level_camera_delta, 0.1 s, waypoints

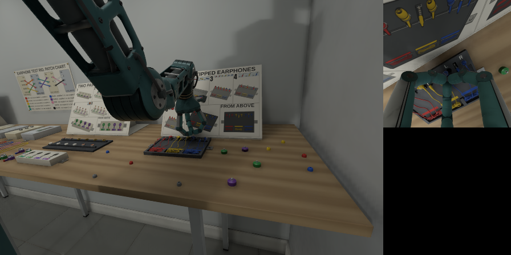R -16 223 624, 10 99 -3, 19 -5 -98, 6, tips 0 -11 136, 10 6 136, -10 6 136. Base. Camera 255, -3 30 95, 100 10 0

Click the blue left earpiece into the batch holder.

R505513502498499495501t500500500i501500500m499500500 B500500500
